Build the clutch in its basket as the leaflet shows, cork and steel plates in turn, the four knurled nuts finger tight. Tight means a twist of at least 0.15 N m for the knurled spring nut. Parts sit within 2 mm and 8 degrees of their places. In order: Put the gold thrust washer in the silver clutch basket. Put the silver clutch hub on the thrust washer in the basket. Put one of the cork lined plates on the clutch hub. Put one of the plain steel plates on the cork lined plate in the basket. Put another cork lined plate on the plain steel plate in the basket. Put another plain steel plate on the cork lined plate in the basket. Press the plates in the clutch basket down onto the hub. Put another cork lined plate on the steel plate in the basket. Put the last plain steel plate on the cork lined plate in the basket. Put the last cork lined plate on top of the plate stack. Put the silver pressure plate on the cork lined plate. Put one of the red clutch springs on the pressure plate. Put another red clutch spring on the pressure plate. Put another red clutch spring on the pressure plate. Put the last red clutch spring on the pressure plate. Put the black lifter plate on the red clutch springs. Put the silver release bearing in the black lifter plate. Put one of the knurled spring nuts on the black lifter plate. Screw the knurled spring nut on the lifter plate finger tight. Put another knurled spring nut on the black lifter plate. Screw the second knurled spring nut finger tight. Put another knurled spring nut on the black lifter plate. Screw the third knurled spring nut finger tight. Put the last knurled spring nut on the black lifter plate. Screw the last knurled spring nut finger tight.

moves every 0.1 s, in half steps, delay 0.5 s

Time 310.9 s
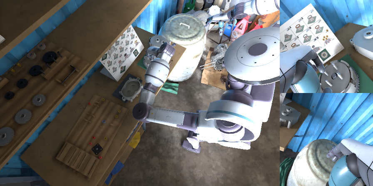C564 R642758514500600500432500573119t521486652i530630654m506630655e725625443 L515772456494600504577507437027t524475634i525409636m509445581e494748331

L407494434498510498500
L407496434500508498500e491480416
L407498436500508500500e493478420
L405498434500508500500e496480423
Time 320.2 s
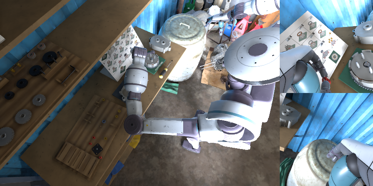C564 R642758514500600500432500573119t521486652i530630654m506630655e725626443 L486762448499600500539500408002t524459633i527429635m509445578e484735312

L507506505
hold
L500500498500500500500
L500502500
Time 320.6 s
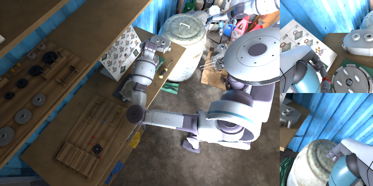C564 R642758514500600500432500573119t521486652i530630654m506630655e725625443 L502766461499600500539500408002t524459633i527429635m509445578e487737326

L500508500
L500514500
L500516498
L500516498
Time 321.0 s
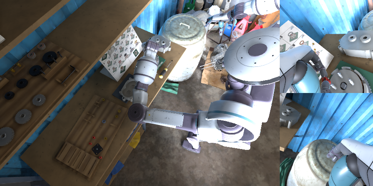C564 R642758514500600500432500573119t521486652i530630654m506630655e725625443 L504768463500600501538501408002t524459633i527429635m509445578e489739328

L500520500
L500522500
L500526500
L500528500
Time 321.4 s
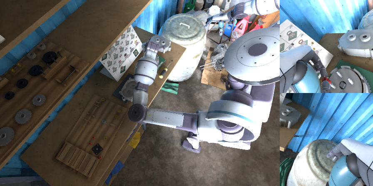C564 R642758514500600500432500573119t521486652i530630654m506630655e725625443 L505769463500600501538501408002t524459633i527429635m509445578e489739328

L500528500
L500524500t502496499
L500516500
hold
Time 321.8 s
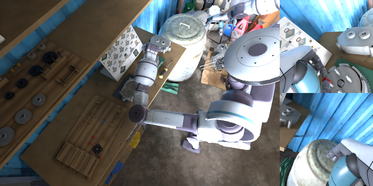C564 R642758514500600500432500573119t521486652i530630654m506630655e725625443 L505773462500600501538501407002t524459633i527429635m509445578e490742327

hold
Lt501496499i500504498
Lt500499500i500501500
Lt500501500i500499500
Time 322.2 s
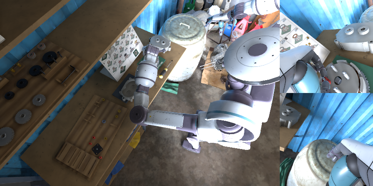C564 R642758514500600500432500573119t521486652i530630654m506630655e725625443 L505778463500600501538501408002t524459633i527429635m509445578e491745326

hold
Lt500501500i500499500
Lt500501500i500499500
Lt500503500i500497500
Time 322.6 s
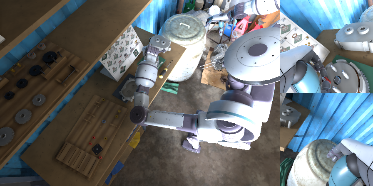C564 R642758514500600500432500573119t521486652i530630654m506630655e725625443 L505779463499600501538501408002t525459633i527429635m509445578e491745326

Lt500504500i500496500
Lt500503500m500500502
Lt499500500i499497500m500501507
L500496500t499498500
L500478500m500500507e492482503
L498458498m500500507
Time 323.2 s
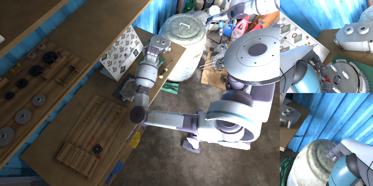C564 R642758514500600500432500573119t521486652i530630654m506630655e725625443 L505779462500600501538501408007t525462633i527426635m509445578e491745326

L489444484m500500507
L479446465
L463458440
L446472418e477482419
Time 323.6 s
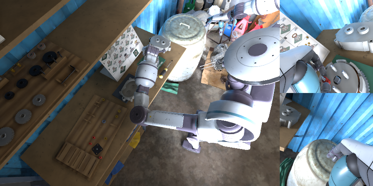C564 R642758514500600500432500573119t521486652i530630654m506630655e725625443 L505779462500600501538501408009t524463633i526422635m509446585e491745326

L440484405e478484402
L440488403500502500500
L440494405
L440496405498502498500
